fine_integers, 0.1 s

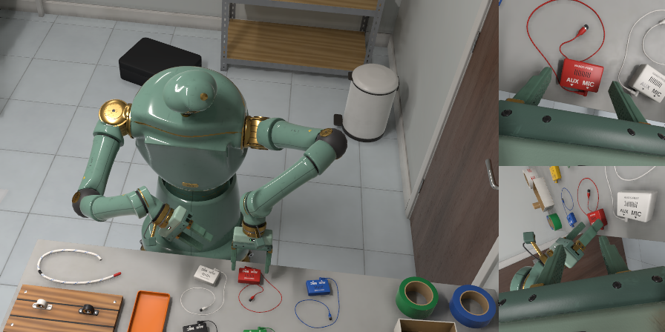R 615 116 136, 17 85 -50, -10 -49 -87, 51. L 618 255 44, 37 1 -93, 2 -100 0, 86. Camera 1660 275 1533, -70 -3 -71, -10 99 5
61473,11623,13646,-20813,2018,-1157,5113,61831,25516,4351,-30824,-385,-5936,8641

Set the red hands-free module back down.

61458,11609,13651,-20816,2021,-1160,5113,60939,25504,9206,-30825,-376,-5918,8641
